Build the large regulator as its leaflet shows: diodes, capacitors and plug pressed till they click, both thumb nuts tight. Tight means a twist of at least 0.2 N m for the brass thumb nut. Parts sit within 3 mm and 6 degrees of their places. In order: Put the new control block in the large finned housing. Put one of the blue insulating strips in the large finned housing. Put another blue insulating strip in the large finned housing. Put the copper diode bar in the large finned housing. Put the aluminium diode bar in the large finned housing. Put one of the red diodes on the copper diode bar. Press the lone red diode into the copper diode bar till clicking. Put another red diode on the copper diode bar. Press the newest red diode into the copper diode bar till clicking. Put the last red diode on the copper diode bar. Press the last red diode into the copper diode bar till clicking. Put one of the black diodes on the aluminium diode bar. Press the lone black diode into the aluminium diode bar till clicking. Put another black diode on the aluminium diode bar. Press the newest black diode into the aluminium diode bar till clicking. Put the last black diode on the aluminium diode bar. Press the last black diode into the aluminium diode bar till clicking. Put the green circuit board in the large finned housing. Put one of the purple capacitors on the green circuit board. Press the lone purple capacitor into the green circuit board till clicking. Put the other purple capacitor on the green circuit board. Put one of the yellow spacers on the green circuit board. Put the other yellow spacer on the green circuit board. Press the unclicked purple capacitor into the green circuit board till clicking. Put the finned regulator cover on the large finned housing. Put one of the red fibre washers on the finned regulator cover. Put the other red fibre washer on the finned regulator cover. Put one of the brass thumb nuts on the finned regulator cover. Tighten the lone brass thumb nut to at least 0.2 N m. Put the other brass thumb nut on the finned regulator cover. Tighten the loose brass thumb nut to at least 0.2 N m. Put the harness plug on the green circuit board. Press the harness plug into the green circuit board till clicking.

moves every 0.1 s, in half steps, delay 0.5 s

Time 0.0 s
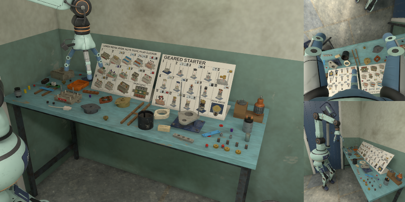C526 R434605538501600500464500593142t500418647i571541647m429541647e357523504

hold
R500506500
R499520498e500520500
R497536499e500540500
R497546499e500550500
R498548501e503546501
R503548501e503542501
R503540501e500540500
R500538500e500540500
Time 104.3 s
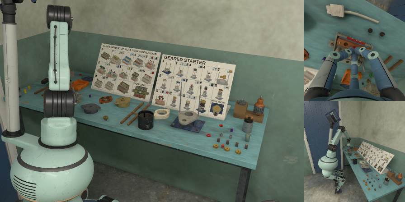C526 R376677643500600500417500556000t500493647i507504648m493505648e401562580

R500518500t500506497i491495495
R500518500
Rm506496497
hold
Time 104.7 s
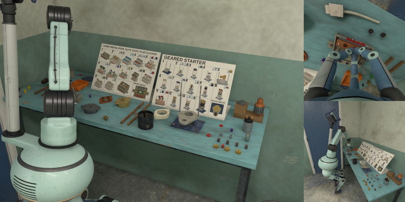C526 R376679643500600500417500556000t500493647i506504647m494503646e401563581

hold
R513492494
R530470483
R561456466
R587454451t500506497
R604460443t500502498i495498496m502498497
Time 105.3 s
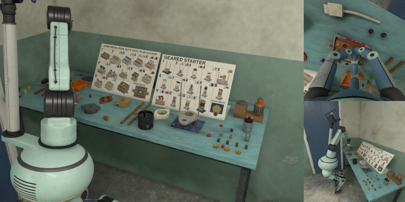C526 R375680643500600501417500556000t500493647i506503647m497503645e401563581

R605468442500504500500t500493499i504503498m494503499
R607478441498512501500t500487500i510506499m488506500
R609486440497520499500
R610494439499526498500
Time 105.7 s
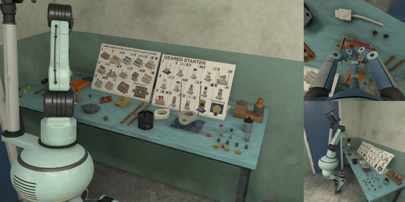C526 R382675639500600500417500556000t500494646i506503647m496503646e405559575

R610498439499528498500
R610498439499528498500t500499500i502501500
R610500439498526497500
R612500438498526497500
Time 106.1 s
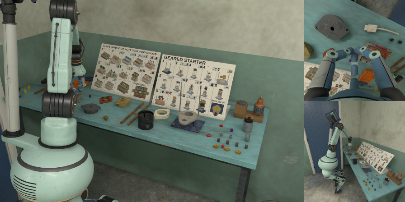C526 R405668627499600501419499559007t500488646i509505646m491506645e413551560

R612500438499528498500
R609500440499526498500
R610500439498526497500
R612500438498528497500
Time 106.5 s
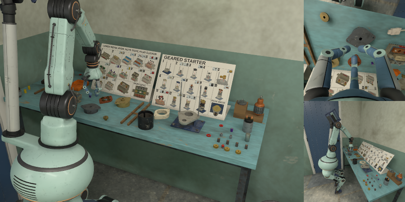C526 R429667614499600501432498574023t500480647i517509647m483510646e416548549

R612500438499528498500
R610500439499526498500
R610500439498526497500
R610502439496526498500
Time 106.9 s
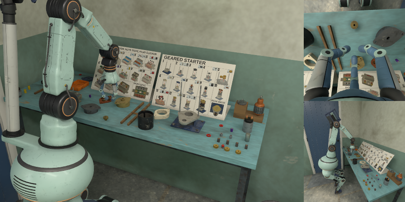C526 R453667601499600501448499585024t500480647i518510647m483510646e417548546

R614502437497526499500
R613500439499526498500
R612500438499528498500
R610502439499528498500
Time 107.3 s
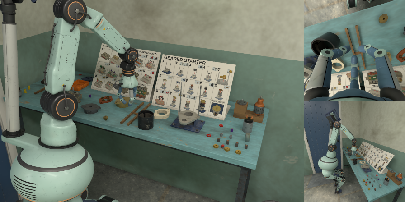C526 R477667588499600501466499594024t500480647i518510647m483510646e423549549

R610502439498526497500
R612502438498526497500
R609502440499526498500
R609502440499526498500
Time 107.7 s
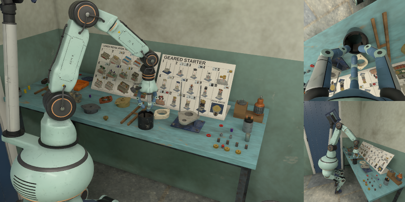C526 R498667577499600500482499598024t500480647i518510647m483510646e436553551

R612502438499528498500
R609504440499526498500
R609510440501524497500
R607524441501518497500
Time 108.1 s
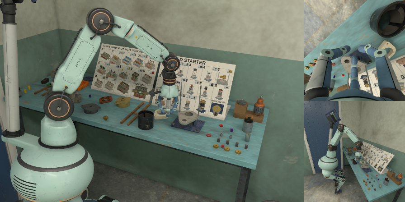C526 R522667564499600500502500600024t500480647i518510647m483510646e452560549

R604536443
R600546445499502498500
R595552448
R577558458
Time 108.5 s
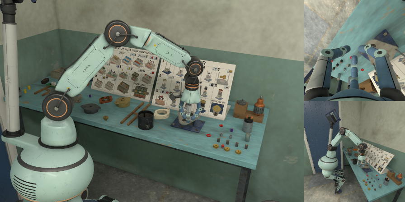C526 R549667549499600500525500597024t500480647i518510647m483510646e470571545

R554558470
R526536485
hold
R501500502
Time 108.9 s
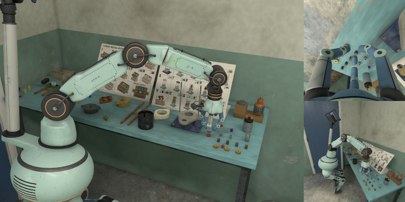C526 R571674537499600500532500595024t500480647i518510647m483510646e488592537

hold
hold
R503512501
R503522501
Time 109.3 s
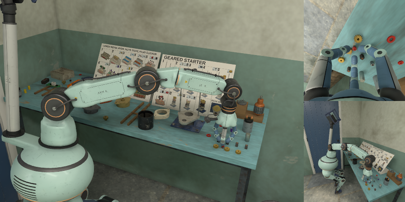C526 R583684530499600500532500595024t500480647i518510647m483510646e497614531

R503526501
R501524502
R501516502
hold
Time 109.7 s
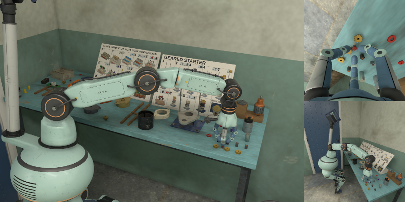C526 R584684530500600500532500595024t500480647i518510647m483510646e497614531

hold
Rt500505500i495498500m504498500
hold
Rt500505500i495497500m504498500
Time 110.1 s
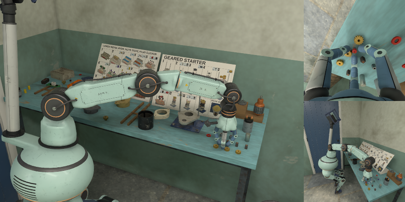C526 R584689530500600500532500595024t500480647i518510647m483510646e498617531

Rt500505500i495497500m504497500
Rt500505500i495497500m504497500
Rt500505500i495497500m504497500
Rt500500499i500499499m505498500
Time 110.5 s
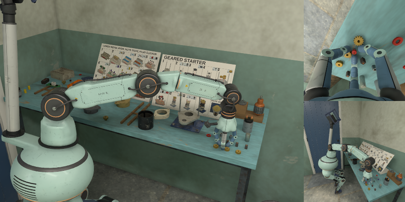C526 R584690530500600500532500595020t500482647i516509647m484509647e498617531

Rt500503498i495497497m503498498
Rt500507496i491494494m507496495
Rm506497496
Ri491495496
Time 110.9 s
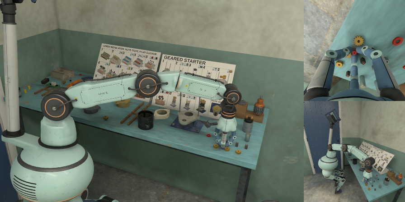C526 R584690530500600500532500595010t500487647i511507648m489506647e498617531

Ri492495496
hold
hold
Rt500503499i496497498m503498499
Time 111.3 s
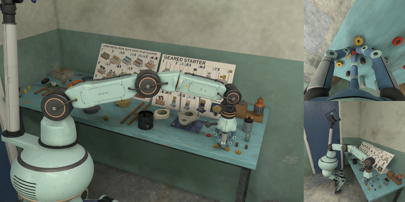C526 R584690530500600500532500595009t500487647i511506647m490506646e498617531

Rt500499500i499500500m500499500
Rt500498500i502501500m498501500
Rt500496500i504502500m497502500
Rt500493499i507504499m494504499
Rt500494500m494504500
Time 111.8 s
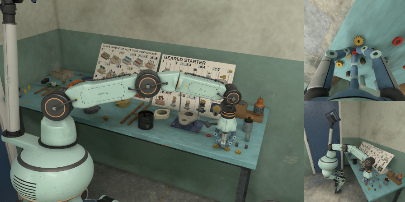C526 R584690530500600500532500595008t500488647i511507647m490506646e498617531

Ri504502500m496503500
Rt500499500i501500500
hold
hold
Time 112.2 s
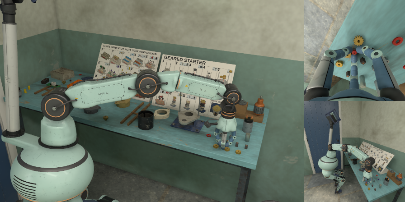C526 R584690530500600500532500595012t500486647i512507647m488506647e498617531

hold
R497498499t500505500i495497500m504497500
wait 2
Rt500505500i495497500m504498500
Ri495497500m504498500
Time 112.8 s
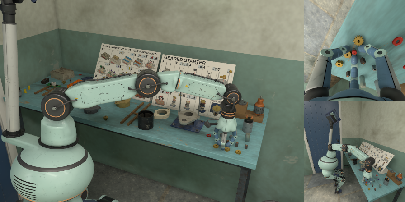C526 R584690530500600500532500595025t500480646i518510647m483510646e498617531

Rt500504500i495497500m504498500
Rt500501500i498499499m501499499
Rt500504498i494497496m505497497
Rt500507496i490494493m509495494
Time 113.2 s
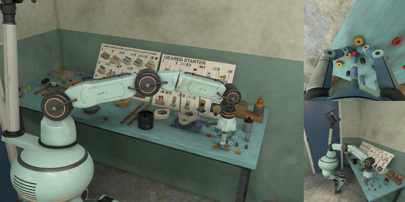C526 R584690530500600500532500595016t500484646i513508647m486508647e498616531

Rm510495494
Rm510495495
Ri491495495
hold
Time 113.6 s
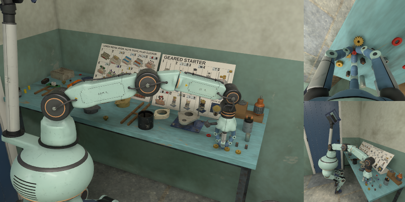C526 R584690530500600500532500595010t500487647i511506648m488507647e498616531

hold
R498480501
R492460505
R464448521
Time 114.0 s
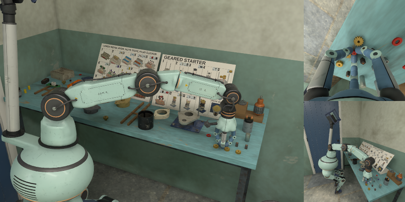C526 R584690530500600500532500595008t500488646i510505646m489506646e498616531

R434448538
R413442549
R404444554
R402454555501502502500
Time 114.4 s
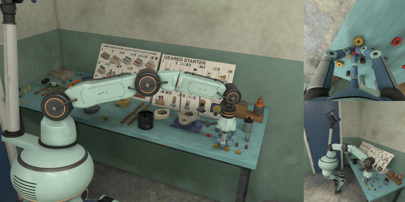C526 R584688530500600500532500595008t500488646i510505646m489506646e498615531

R399468558
R394482561499502503500
R391492563499504503500
R391498563
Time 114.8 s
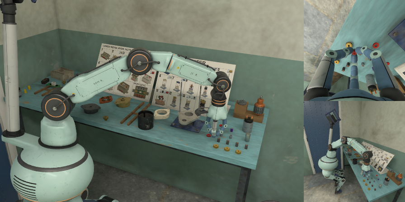C526 R571677537501600500532500595008t500488646i510506646m489506646e487592537

R388498562501504502500
R390498561501504502500
R389500564499504503500
R393500564499504503500
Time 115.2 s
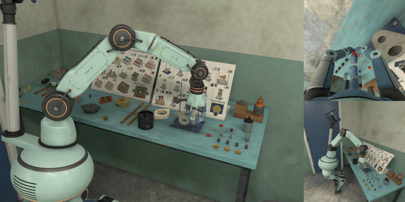C526 R549670549501600500533500594008t500488646i510506646m489506646e470572545

R391500563
R390500561501502502500
R392498562501504502500
R392498565501504502500
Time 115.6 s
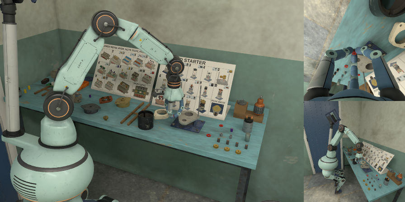C526 R528669561501600500536499593008t500488646i510506646m489506646e452560550

R391500563501504502500
R391500563
R392500562499504503500
R393500564
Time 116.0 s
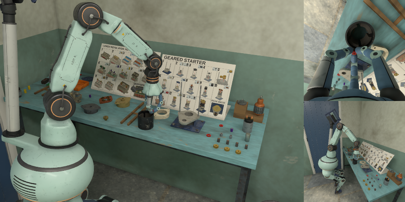C526 R501670575501600500539500592008t500488646i510506646m489506646e437554552

R392500565502504503500
R391500563502504503500
R389498564501504502500
R392500565
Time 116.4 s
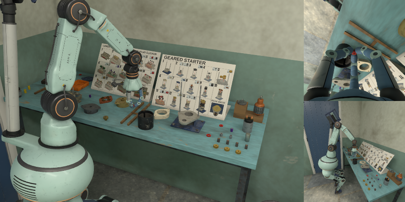C526 R476670589502600500541499591008t500488646i510506646m489506646e424550550

R392500565501504502500
R390500566
R388500567502504503500t500507496i492495496
R392502565
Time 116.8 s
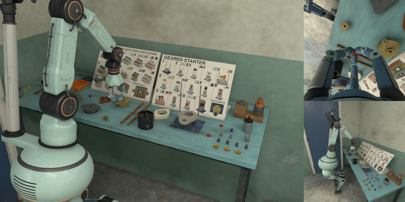C526 R452670602501600500544500590008t500488646i510506646m489506646e418548548

R391504563501504502500
R391510563
R390514566
R392520565
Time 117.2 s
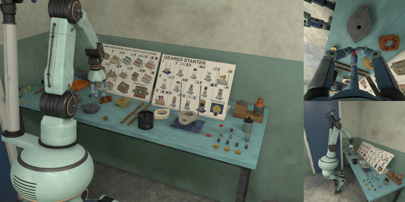C526 R428669615502600500546500589008t500488646i510506646m489506646e416549552

R395524563
R422534545
R455542526
R484530512
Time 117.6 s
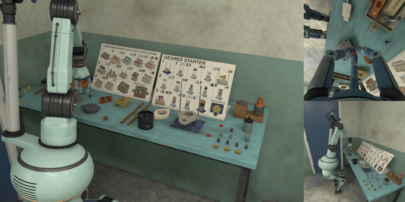C526 R408670626502600500549499587008t500488645i510506647m489506646e413552562

R496512505
hold
hold
R501506502487500509500
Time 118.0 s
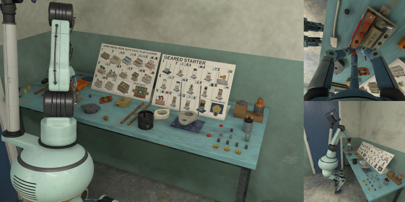C526 R384676639501600500549500587008t500488645i510506647m489506646e405559575

R504510502474500515500
R504510502480500510500
R501508502
Rt500506498i490495495
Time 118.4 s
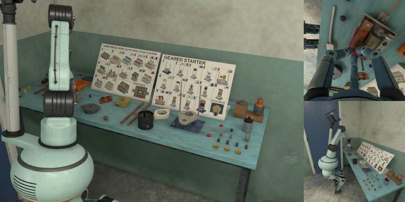C526 R381680641501600500549500587008t500488645i510506647m489506646e403561578

R501502502
R503502505
R503502508
R499502506503500498500
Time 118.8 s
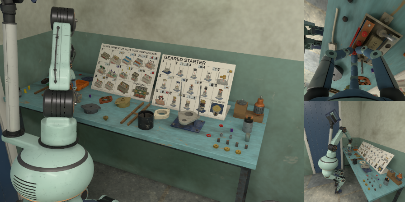C526 R382681641494599488548513587008t500488645i510506647m489506646e404565583

R497502502508500497500
R497502499509500496500t500507496i492496496m510496495
R501502497508500495500
R501502494508500495500
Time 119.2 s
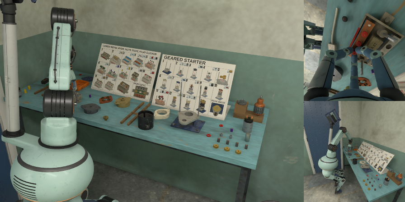C526 R382682641494599488548514587008t500488646i510505646m489506646e404565584

R503502493509500496500
R501502494508500497500
R498504497507500496500
hold
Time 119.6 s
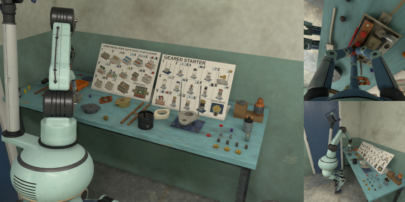C526 R382682641496600492548509587008t500487646i509505646m488505646e404564583

hold
hold
Rt500503499i496497498m505498498
Rt500501500i499500500m501500500
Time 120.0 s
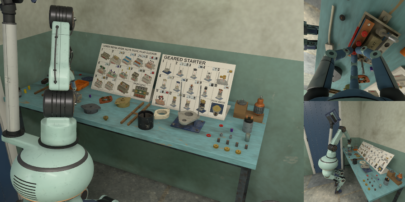C526 R382682641498600499549502587008t500488646i510506647m489506646e404562580

R500502500t500498500i502501500m498501500
Rt500496500i504502500m497502500
Ri503502500
hold
